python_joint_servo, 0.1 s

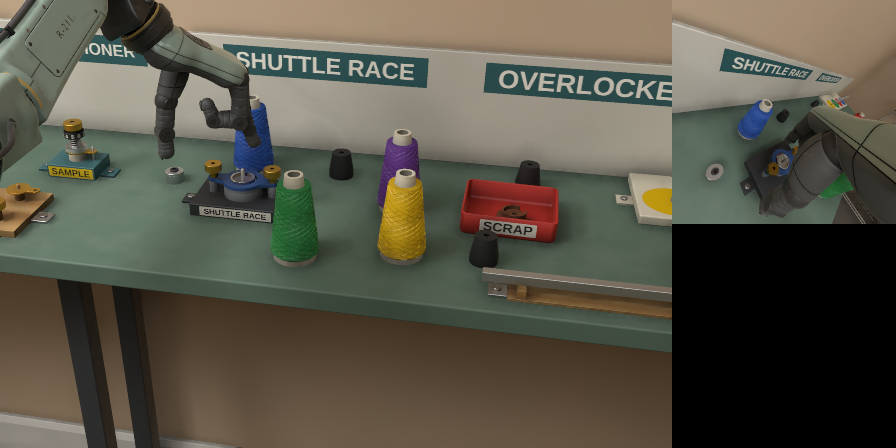R joints -21 11 97 -31 -87 55, 612 105 91, 0 0 -100, 79 -62 0, 66, tips 19 -2 149, 19 113 152, 8 52 90, -13 48 79. Torso joints 687. Camera -157 -558 546, 74 45 -50, 53 -85 1
arm.servo_j([-0.373, 0.201, 1.686, -0.544, -1.526, 0.961])
arm.gripper.move(0.066)
arm.move_thumb(0.019, -0.002, 0.149)
arm.move_index(0.019, 0.113, 0.152)
arm.move_middle(0.008, 0.052, 0.090)
arm.move_ring(-0.013, 0.048, 0.079)
torso.move(0.687)

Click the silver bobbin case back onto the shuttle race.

arm.servo_j([-0.369, 0.201, 1.715, -0.520, -1.520, 0.893])
arm.gripper.move(0.055)
arm.move_thumb(0.019, 0.008, 0.149)
arm.move_index(0.019, 0.110, 0.150)
arm.move_middle(0.008, 0.052, 0.089)
